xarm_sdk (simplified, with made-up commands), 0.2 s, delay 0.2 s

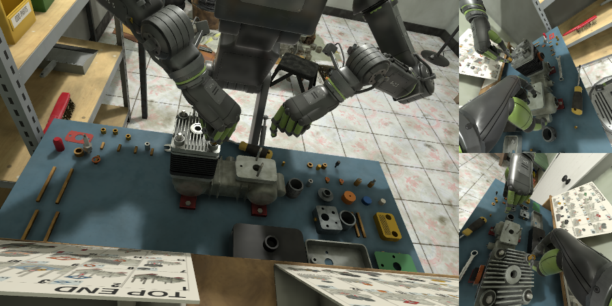R 466 -111 226, 0 0 -100, 34 94 0, 0, tips 14 36 124, 16 58 126, 6 44 64, -10 41 57, -21 40 52. L 370 73 182, 0 0 -100, -31 95 0, 39, tips 15 -10 124, 15 -84 125, 7 -43 74, -10 -40 66, -21 -39 60. Base. Camera 891 -154 662, -66 13 -74, -1 98 18
right.set_servo_cartesian([466.3, -110.7, 225.7, -179.8, 0.0, 160.3])
right.set_gripper_position(3)
right.move_thumb(14.3, 35.8, 124.1)
right.move_index(15.7, 58.1, 125.6)
right.move_middle(6.1, 44.1, 64.3)
right.move_ring(-9.5, 40.7, 57.2)
right.move_little(-21.3, 40.3, 52.0)
left.set_servo_cartesian([370.4, 72.9, 182.0, 179.9, -0.3, -161.8])
left.set_gripper_position(347)
left.move_thumb(14.8, -9.6, 124.1)
left.move_index(15.1, -84.3, 125.2)
left.move_middle(6.6, -43.4, 74.4)
left.move_ring(-9.8, -40.2, 66.0)
left.move_little(-21.3, -39.3, 59.7)
base.move(0.0, 0.0, 0.0)

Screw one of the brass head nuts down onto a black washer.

right.set_servo_cartesian([465.4, -110.3, 224.6, -179.8, 0.0, 131.2])
right.set_gripper_position(0)
right.move_thumb(17.3, 52.1, 118.3)
right.move_index(18.8, 41.9, 119.5)
right.move_middle(6.0, 44.6, 63.2)
right.move_ring(-10.6, 41.5, 56.5)
right.move_little(-21.1, 40.7, 51.7)
left.set_servo_cartesian([370.4, 73.2, 181.8, 179.9, -0.3, -161.8])
left.move_thumb(14.8, -8.8, 124.8)
left.move_index(15.2, -84.5, 125.2)
left.move_middle(6.6, -43.3, 73.6)
left.move_ring(-9.9, -40.1, 65.2)
left.move_little(-21.1, -39.3, 59.8)
base.move(0.0, -0.1, 0.0)
